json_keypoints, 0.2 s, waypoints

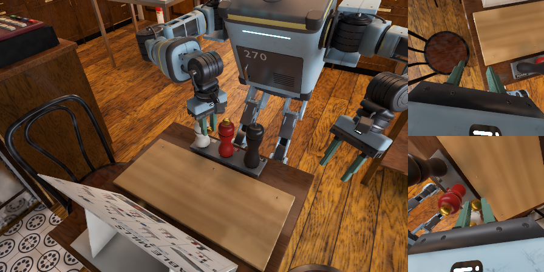R 509 -27 927, -1 0 -100, 93 -38 -1, 24. L 503 337 946, 43 -21 -88, -43 -90 0, 50. Base. Camera 1007 301 1430, -61 -43 -66, -54 84 -5
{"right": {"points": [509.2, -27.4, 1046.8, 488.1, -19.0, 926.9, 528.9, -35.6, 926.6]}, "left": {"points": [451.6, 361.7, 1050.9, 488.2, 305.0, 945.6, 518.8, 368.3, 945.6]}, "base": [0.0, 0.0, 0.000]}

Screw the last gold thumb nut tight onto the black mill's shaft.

{"right": {"points": [486.7, 6.6, 1066.8, 477.5, 2.5, 946.7, 496.7, 10.5, 946.8]}, "left": {"points": [451.9, 360.8, 1051.8, 487.9, 304.5, 946.1, 518.3, 367.8, 946.0]}}
